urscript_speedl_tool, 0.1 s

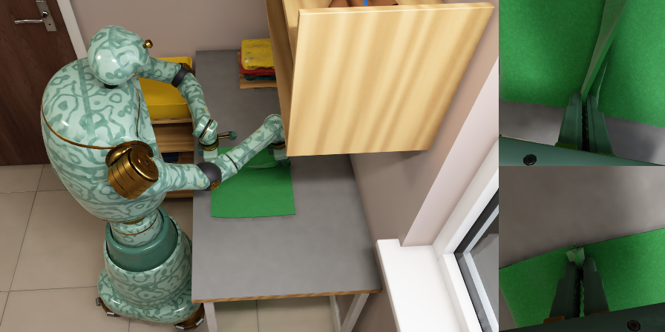R 128 1354 1098, 21 98 8, 5 7 -100, 6. L -125 1352 1086, 11 99 7, 5 6 -100, 3. Base. Camera 2193, 0 78 62, 100 0 0

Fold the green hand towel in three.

speedl(in_tool([0.017, -0.095, -0.111, 0.23, 0.04, 0.05]), a=5) # right
rq_move(239) # right
speedl(in_tool([0.004, -0.094, -0.112, 0.07, -0.03, 0.01]), a=5) # left
rq_move(255) # left
set_base([0.000, 0.000, 0.00])
